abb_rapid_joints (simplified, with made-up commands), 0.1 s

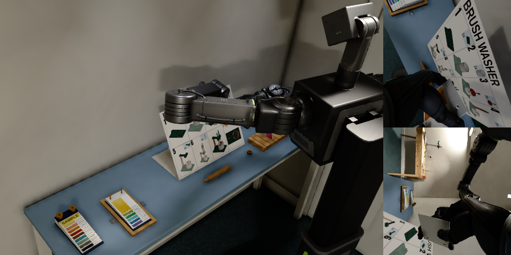R joints 45 30 -68 102 -56 28 59, 440 110 287, 45 76 -46, -61 64 47, 19, tips 13 24 105, 20 55 105, 6 56 106, -8 34 55, -18 33 48. L joints 90 62 -108 124 -114 52 13, 486 158 269, 56 -69 -46, 16 -45 88, 74, tips 12 5 104, 20 -83 105, 5 -81 105, -9 -35 48, -18 -35 44. Torso joints 863. Base. Camera -639 964 1157, 69 -43 -58, -48 -88 8
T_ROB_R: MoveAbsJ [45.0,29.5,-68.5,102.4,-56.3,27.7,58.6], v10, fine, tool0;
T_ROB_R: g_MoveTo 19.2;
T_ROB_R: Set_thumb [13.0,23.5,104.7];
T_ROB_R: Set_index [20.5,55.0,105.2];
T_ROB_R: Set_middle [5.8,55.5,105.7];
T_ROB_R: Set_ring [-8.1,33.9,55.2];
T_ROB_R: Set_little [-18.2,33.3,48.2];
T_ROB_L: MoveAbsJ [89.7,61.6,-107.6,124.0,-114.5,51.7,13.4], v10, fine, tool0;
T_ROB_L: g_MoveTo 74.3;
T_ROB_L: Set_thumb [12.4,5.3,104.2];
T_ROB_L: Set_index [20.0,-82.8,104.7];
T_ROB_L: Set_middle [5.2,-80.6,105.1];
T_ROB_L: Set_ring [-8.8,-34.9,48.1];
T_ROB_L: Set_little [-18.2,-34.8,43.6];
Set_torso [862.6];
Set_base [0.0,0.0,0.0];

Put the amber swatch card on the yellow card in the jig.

T_ROB_R: MoveAbsJ [45.0,30.1,-68.5,103.0,-56.3,27.5,58.8], v30, fine, tool0;
T_ROB_R: g_MoveTo 19.3;
T_ROB_R: Set_thumb [13.1,23.4,104.7];
T_ROB_R: Set_index [20.4,55.1,105.2];
T_ROB_R: Set_middle [5.7,55.6,105.6];
T_ROB_R: Set_ring [-8.1,34.0,55.9];
T_ROB_R: Set_little [-17.7,33.3,49.7];
T_ROB_L: g_MoveTo 59.5;
T_ROB_L: Set_thumb [12.8,-5.2,105.8];
T_ROB_L: Set_index [19.6,-76.0,105.8];
T_ROB_L: Set_middle [5.2,-77.9,105.2];
T_ROB_L: Set_ring [-9.0,-35.0,47.9];
T_ROB_L: Set_little [-17.8,-34.8,43.5];
